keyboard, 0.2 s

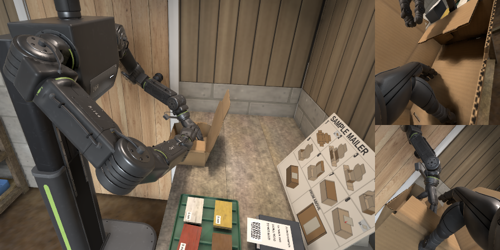R 4 525 807, 11 83 55, 16 -56 81, 81, tips 12 -14 101, 17 90 104, 3 94 103, -10 95 100, -24 92 83. L 22 607 927, 3 100 -2, -72 3 69, 81, tips 13 10 103, 18 -89 104, 3 -90 105, -10 -90 102, -24 -88 86. Base. Camera 1440, 1 48 88, 100 -2 0

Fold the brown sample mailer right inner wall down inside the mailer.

R> a25 r5 s10 i2 e3 thumb 0 -1 -1 L> x8
